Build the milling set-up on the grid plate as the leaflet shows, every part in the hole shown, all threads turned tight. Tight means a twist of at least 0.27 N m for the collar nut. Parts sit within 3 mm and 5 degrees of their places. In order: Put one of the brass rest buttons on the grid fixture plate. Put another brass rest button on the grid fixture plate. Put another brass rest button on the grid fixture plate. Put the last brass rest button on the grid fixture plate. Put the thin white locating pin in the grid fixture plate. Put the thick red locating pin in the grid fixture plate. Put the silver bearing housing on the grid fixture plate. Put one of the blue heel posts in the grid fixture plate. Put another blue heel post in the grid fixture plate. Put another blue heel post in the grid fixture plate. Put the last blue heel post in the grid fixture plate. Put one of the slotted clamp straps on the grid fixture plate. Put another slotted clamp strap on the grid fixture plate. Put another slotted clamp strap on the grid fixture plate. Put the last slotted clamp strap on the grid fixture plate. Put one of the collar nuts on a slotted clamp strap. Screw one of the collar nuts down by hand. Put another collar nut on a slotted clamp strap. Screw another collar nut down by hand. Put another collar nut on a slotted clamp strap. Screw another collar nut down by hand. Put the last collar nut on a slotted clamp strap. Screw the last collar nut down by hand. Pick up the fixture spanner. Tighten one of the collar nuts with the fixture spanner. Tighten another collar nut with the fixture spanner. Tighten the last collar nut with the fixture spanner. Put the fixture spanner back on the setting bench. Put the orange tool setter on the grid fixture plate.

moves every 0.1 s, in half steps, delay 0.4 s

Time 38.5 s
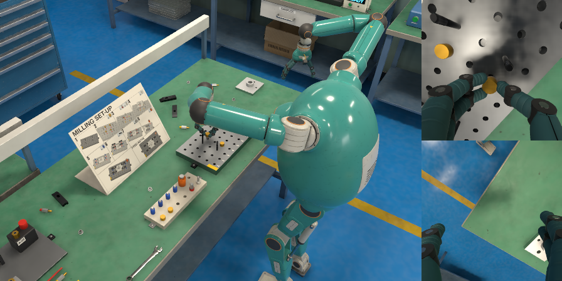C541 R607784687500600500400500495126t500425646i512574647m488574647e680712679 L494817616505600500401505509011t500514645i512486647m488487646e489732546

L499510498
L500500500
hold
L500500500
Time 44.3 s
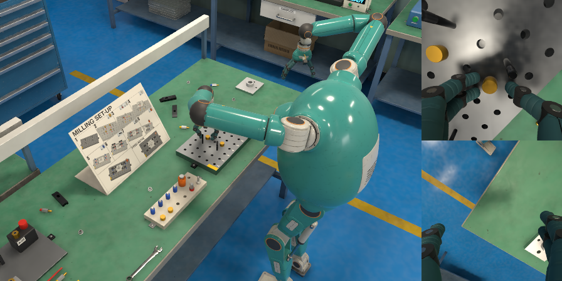C541 R607784687500600500400500495126t500425646i512574647m488574647e680712679 L494821616504600500401504509034t500528645i512476647m488477646e489734547

L488430458t500497500
L476452432t500497500
L467478410
L467494401
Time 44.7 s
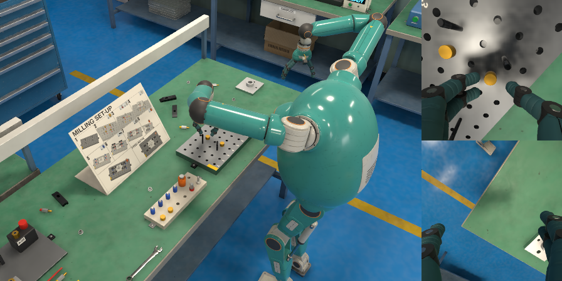C541 R607784687500600500400500495126t500425646i512574647m488574647e680712679 L494812615504600500401504509034t500528646i512476647m488477646e489730545

L467500401
L467502401
L465500402e511488411
L464500400e516486414
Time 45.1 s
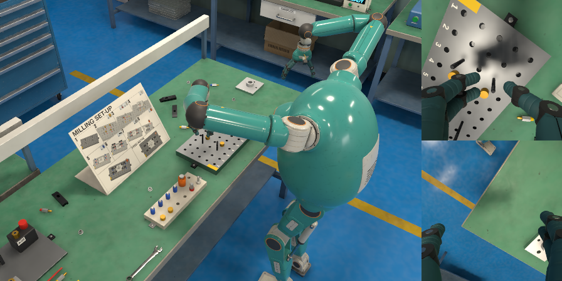C541 R607784687500600500400500495126t500425646i512574647m488574647e680712679 L488803599504600500400504509031t500525646i512476647m488477646e486723530

L467500401
L467502401
L465498402
L465500402
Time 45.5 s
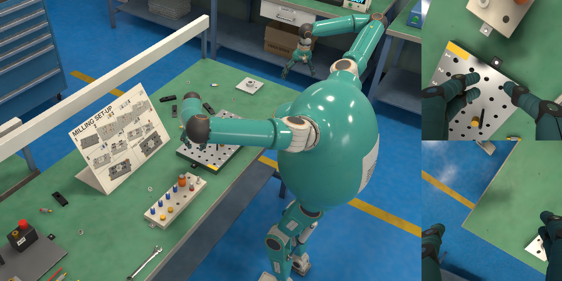C541 R607784687500600500400500495126t500425646i512574647m488574647e680712679 L480803577504600500400504509031t500525646i512476647m488477646e487721509

L467502401
L467500401
L465500402
L465502402
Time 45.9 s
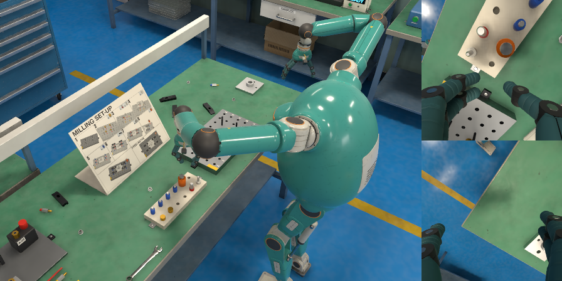C541 R607784687500600500400500495126t500425646i512574647m488574647e680712679 L473803555504600500401504509031t500525646i512476647m488477646e493720490

L467504401500502500500
L468516405
L468532413
L479546442
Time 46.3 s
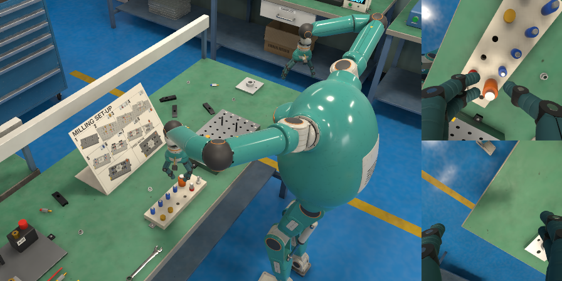C541 R607784687500600500400500495126t500425646i512574647m488574647e680712679 L465803533504600500401504509031t500525646i512476647m488477646e501719476

L490550472
L495534491
hold
hold
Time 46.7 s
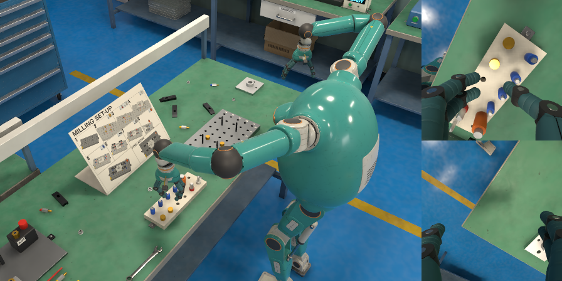C541 R607784687500600500400500495126t500425646i512574647m488574647e680712679 L458809513505600500401504510031t500525646i512476647m488477646e507719468

hold
L502516499e495498506
L504532499499502498500
L502534501
L502532499
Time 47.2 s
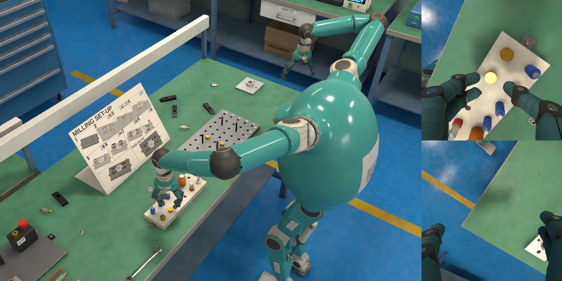C541 R607784687500600500400500495126t500425646i512574647m488574647e680712679 L457814510504600500401504510031t500525646i512476647m488477646e506721469

L500518500
hold
L500500500
Lt500495500i500505500m500503501
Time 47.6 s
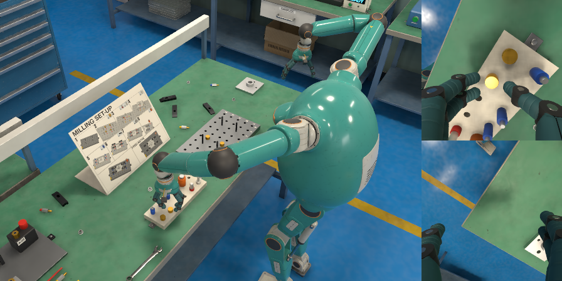C541 R607784687500600500400500495126t500425646i512574647m488574647e680712680 L458820510505600499401505511031t500525646i512476647m488477646e504722470

Lt500494500i500506500m500504501
Lt500494500i500506500m500505500
Lt500494500i500506500m500506500
Lt500494500i500506500m500506500
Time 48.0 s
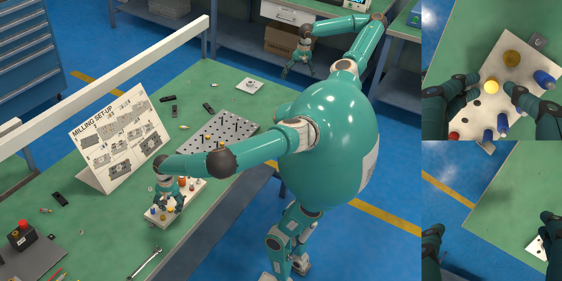C541 R607784687500600500400500495126t500425646i512574647m488574647e680712679 L458822510505600499401505511031t500524646i512476647m488477646e504722471

Lt500494500i500506500m500506500
Lt500500499i500503500m500506500
Li500501499m500503499
Lt500492497i500506498m500504498
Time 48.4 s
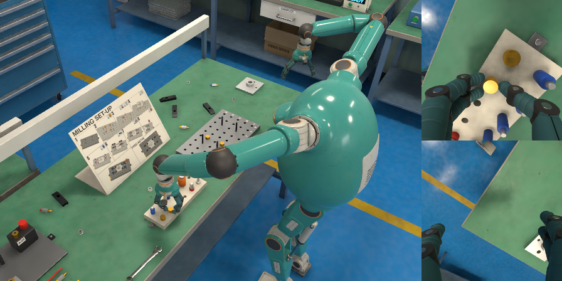C541 R607784687500600500400500495126t500425646i512574647m488574647e680712679 L458822510505600499401505511017t500517646i512483647m488483647e504722471

Lt500486495i500508496m500506497
Lt500487496i500508497
hold
L500500500i500509497
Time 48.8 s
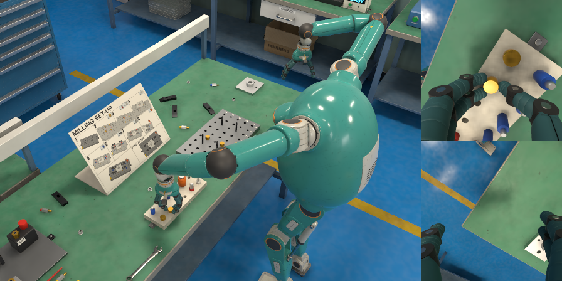C541 R607784687500600500400500495126t500425646i512574647m488574647e680712679 L458822510505600499401505511014t500517646i512486647m488487647e504722471

Lt500490496
hold
L500498500
L500490500
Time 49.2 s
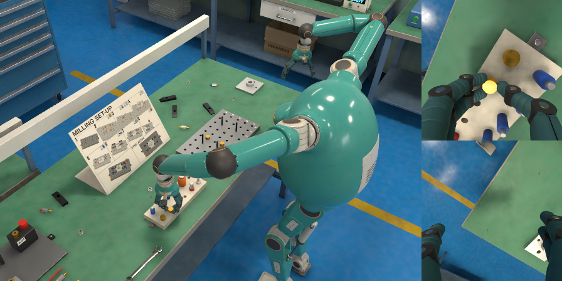C541 R607784687500600500400500495126t500425646i512574647m488574647e680712679 L458822510505600499401505511011t500514646i512486647m488487647e504722471

L500480500t500489496m500507497
L500474500
L502470499i500510496m500508497
L501454502
L504434505
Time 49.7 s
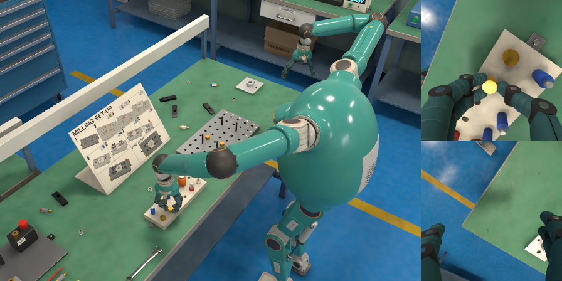C541 R607784687500600500400500495126t500425646i512574647m488574647e680712679 L458821510505600499401505511011t500514646i512486647m488487647e504722471

L516428527
L532436553
L544460577t500487495i500511496m500509497
L551482589
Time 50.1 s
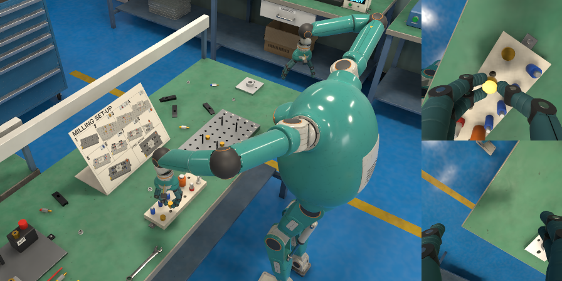C541 R607784687500600500400500495126t500425646i512574647m488574647e680712679 L458812511505600499401505511011t500514646i512486647m488487646e506720469

L554496592
L555498594500498500500e467498543
L555500594e463496553
L555500594
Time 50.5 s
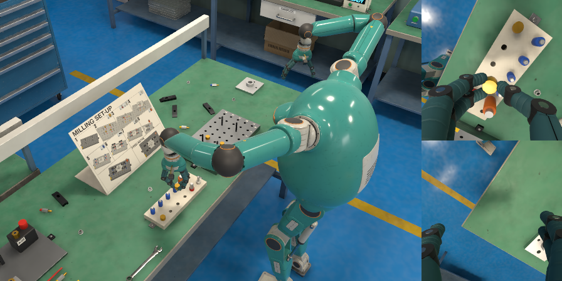C541 R607784687500600500400500495126t500425646i512574647m488574647e680712679 L466800524505600499401505511010t500514646i512486647m488487646e508717468

L555502594
L553498595
L554500592
L555500594500500500500e467500587
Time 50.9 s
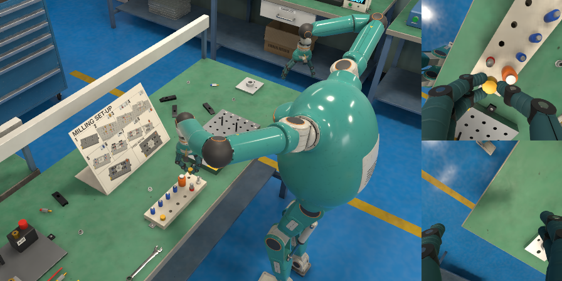C541 R607784687500600500400500495126t500425646i512574647m488574647e680712679 L478800545505600499401505510010t500514646i512486647m488487647e501717477

L555500594
L554498592
L554500592
L555500594
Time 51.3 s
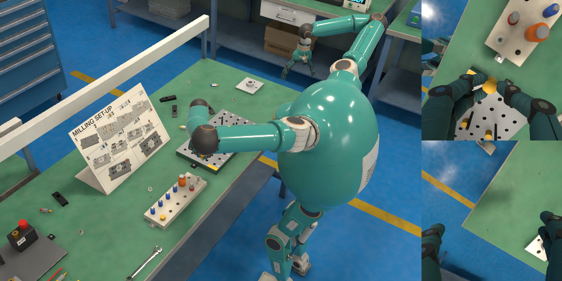C541 R607784687500600500400500495126t500425646i512574647m488574647e680712679 L490800566505600499401505510010t500514646i512486647m488487647e492718492

L553498595e499502602
L553500595e507500602
L555502594
L554510590500498500500
